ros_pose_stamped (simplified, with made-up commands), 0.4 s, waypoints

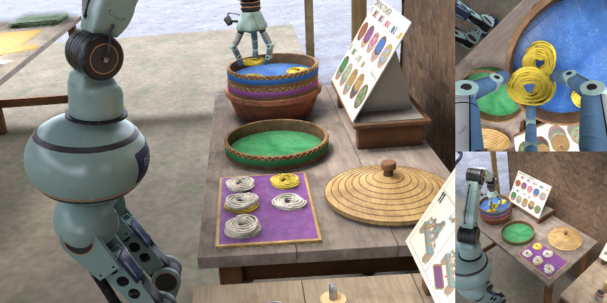R 392 303 212, 0 -1 -100, 91 41 0, 72, tips 0 -45 146, 38 22 146, -37 21 146. Base. Camera 387 -1579 690, -5 92 -38, 100 2 -8
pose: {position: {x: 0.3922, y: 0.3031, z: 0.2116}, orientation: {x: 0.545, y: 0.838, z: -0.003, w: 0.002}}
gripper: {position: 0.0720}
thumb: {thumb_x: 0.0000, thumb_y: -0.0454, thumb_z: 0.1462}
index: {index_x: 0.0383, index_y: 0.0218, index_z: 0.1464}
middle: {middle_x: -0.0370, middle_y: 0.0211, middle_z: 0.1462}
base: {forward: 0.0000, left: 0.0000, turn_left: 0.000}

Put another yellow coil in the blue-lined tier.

pose: {position: {x: 0.3816, y: 0.4259, z: 0.2023}, orientation: {x: 0.546, y: 0.838, z: 0.000, w: 0.000}}
gripper: {position: 0.0567}
thumb: {thumb_x: 0.0000, thumb_y: -0.0334, thumb_z: 0.1442}
index: {index_x: 0.0253, index_y: 0.0118, index_z: 0.1434}
middle: {middle_x: -0.0250, middle_y: 0.0131, middle_z: 0.1432}
